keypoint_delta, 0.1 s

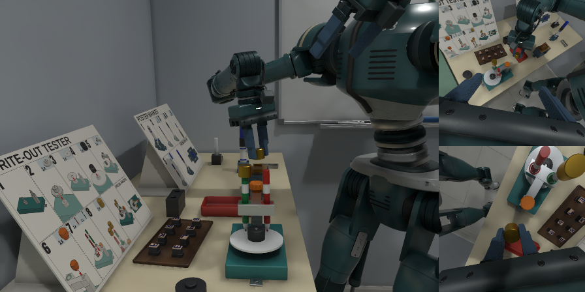R 88 201 874, 12 99 -5, -82 7 -57, 27. L 213 -26 683, -43 74 51, 77 1 64, 110. Base. Camera 402, -1 20 98, 100 3 0

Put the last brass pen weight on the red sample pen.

R510482458464504480510498510 L500500500500500500500501500 B500500500
